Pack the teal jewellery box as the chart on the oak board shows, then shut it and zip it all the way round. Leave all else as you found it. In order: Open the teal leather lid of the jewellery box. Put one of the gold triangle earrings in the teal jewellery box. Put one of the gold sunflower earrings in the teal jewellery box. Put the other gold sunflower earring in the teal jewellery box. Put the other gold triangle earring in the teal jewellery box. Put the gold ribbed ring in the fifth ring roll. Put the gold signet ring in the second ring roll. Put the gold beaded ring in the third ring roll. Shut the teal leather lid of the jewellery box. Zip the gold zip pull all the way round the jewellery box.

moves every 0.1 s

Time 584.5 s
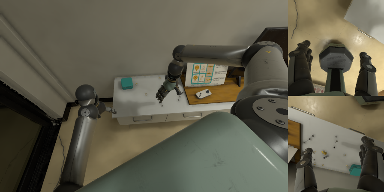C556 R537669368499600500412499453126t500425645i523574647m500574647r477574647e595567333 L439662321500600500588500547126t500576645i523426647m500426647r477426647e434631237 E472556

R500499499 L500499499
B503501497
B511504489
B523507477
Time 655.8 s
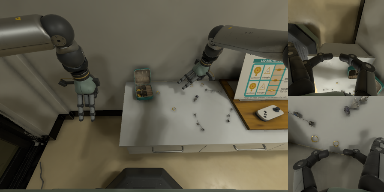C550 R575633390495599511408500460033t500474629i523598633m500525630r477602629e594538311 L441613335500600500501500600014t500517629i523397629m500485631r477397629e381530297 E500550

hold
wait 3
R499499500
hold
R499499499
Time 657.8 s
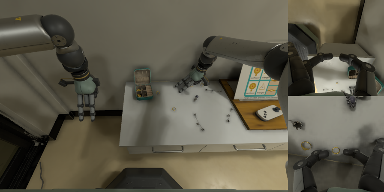C550 R574644392494599511407499463033t500474628i523602630m500525630r477602629e590546314 L441613335500600500501500600014t500517629i523397629m500485631r477397629e381530297 E500550

R499501498i500503497
R499499498i500502498
Ri500500499
R500499499t500500501i500499501
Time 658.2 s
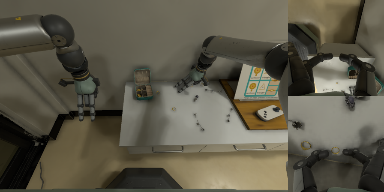C550 R574644392495599511407500463032t500474629i523604628m500524630r477602629e590545314 L441613335500600500501500600014t500517629i523397629m500485631r477397629e381530297 E500550

hold
Rt500501501i500499501m500499501
Rt500505500m500495500
hold
Rm500495500
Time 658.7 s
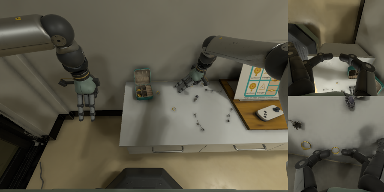C550 R574644392495599511407500463025t500478629i523603629m500520630r477602629e590545314 L441613335500600500501500600014t500517629i523397629m500485631r477397629e381530297 E500550

Rt500503500m500495500
Rm500495500
Rt500503500m500495500
Rt500503500m500495500
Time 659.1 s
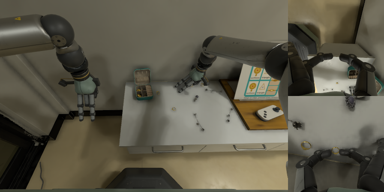C550 R574644392495599511407500463018t500480629i523603629m500515630r477602629e590545314 L441613335500600500501500600014t500517629i523397629m500485631r477397629e381530297 E500550

Rt500504500m500495500
Rt500504500m500495500
Rt500500499i500499501m500498499r500499501
Rt500501499i500497503m500497498r500496503
Rt500501498i500496504r500495504
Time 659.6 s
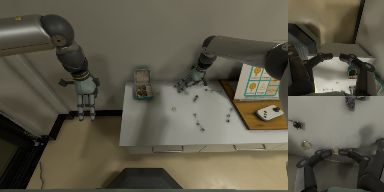C550 R574644392495599511407500463014t500481629i523602629m500513631r477601630e590545314 L441613335500600500501500600014t500517629i523397629m500485631r477397629e381530297 E500550

Ri500495505r500495504
Ri500494505r500494505
Rr500494505
hold
